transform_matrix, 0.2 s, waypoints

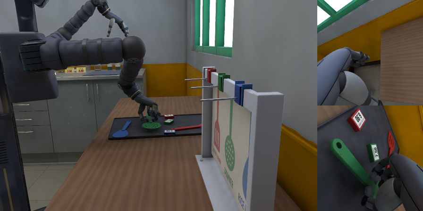R 506 -187 21, -12 -39 -91, 95 -31 1, 5, tips 18 32 106, 18 61 108, 7 44 64, -10 42 57, -22 41 52. L 528 308 438, 0 0 -100, -100 0 0, 96, tips 15 12 123, 21 -106 124, 4 -106 125, -13 -107 122, -28 -104 102. Base. Camera 59 -1209 377, 42 87 -24, 90 -44 -3
right matrix: 0.283 0.952 -0.119 0.506 0.868 -0.307 -0.389 -0.187 -0.407 0.007 -0.913 0.021; gripper: 0.005; thumb: 0.018 0.032 0.106; index: 0.018 0.061 0.108; middle: 0.007 0.044 0.064; ring: -0.010 0.042 0.057; little: -0.022 0.041 0.052
left matrix: 0.001 -1.000 -0.001 0.528 -1.000 -0.001 -0.001 0.308 0.001 0.001 -1.000 0.438; gripper: 0.096; thumb: 0.015 0.012 0.123; index: 0.021 -0.106 0.124; middle: 0.004 -0.106 0.125; ring: -0.013 -0.107 0.122; little: -0.028 -0.104 0.102
base: 0.000 0.000 0.000

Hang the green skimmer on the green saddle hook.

right matrix: 0.346 0.933 -0.098 0.507 0.860 -0.357 -0.364 -0.209 -0.375 0.042 -0.926 0.044; gripper: 0.002; thumb: 0.018 0.033 0.105; index: 0.019 0.058 0.107; middle: 0.007 0.044 0.066; ring: -0.010 0.042 0.059; little: -0.022 0.041 0.054
left matrix: 0.000 -1.000 0.000 0.527 -1.000 0.000 0.000 0.308 0.000 0.000 -1.000 0.438
